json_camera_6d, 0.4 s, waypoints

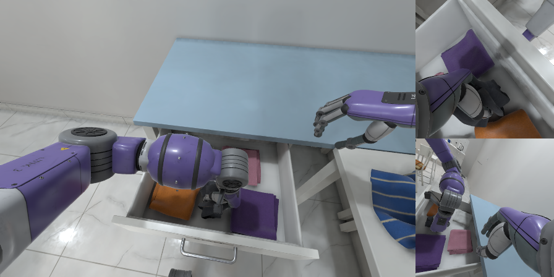R 256 -3 365, -14 49 86, -77 -60 22, 30, tips 15 24 124, 21 69 125, 4 70 125, -12 70 121. L 14 199 553, -61 38 70, -78 -46 -43, 19, tips 16 -25 125, 21 -59 126, 4 -57 125, -13 -53 122. Base. Head 9 54. Camera 1267, 0 -58 -81
{"right": {"position": [0.256, -0.003, 0.365], "rotation": [-0.627, 0.633, -0.455, -0.767, -0.603, 0.217], "gripper": 0.030, "thumb": [0.015, 0.024, 0.124], "index": [0.021, 0.069, 0.125], "middle": [0.004, 0.070, 0.125], "ring": [-0.012, 0.070, 0.121]}, "left": {"position": [0.014, 0.199, 0.553], "rotation": [-0.158, 0.804, -0.573, -0.776, -0.460, -0.432], "gripper": 0.019, "thumb": [0.016, -0.025, 0.125], "index": [0.021, -0.059, 0.126], "middle": [0.004, -0.057, 0.125], "ring": [-0.013, -0.053, 0.122]}, "base": [0.000, 0.000, 0.000], "head": [0.151, 0.948]}

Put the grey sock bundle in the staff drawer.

{"right": {"position": [0.256, -0.003, 0.365], "rotation": [-0.627, 0.633, -0.455, -0.767, -0.603, 0.217], "gripper": 0.030, "thumb": [0.015, 0.024, 0.124], "index": [0.021, 0.069, 0.125], "middle": [0.004, 0.070, 0.126], "ring": [-0.013, 0.069, 0.122]}, "left": {"position": [0.014, 0.202, 0.557], "rotation": [-0.159, 0.804, -0.572, -0.777, -0.460, -0.430], "gripper": 0.004, "thumb": [0.015, -0.028, 0.125], "index": [0.021, -0.058, 0.126], "middle": [0.004, -0.058, 0.125], "ring": [-0.013, -0.054, 0.122]}, "base": [0.000, 0.000, 0.000], "head": [0.150, 0.948]}
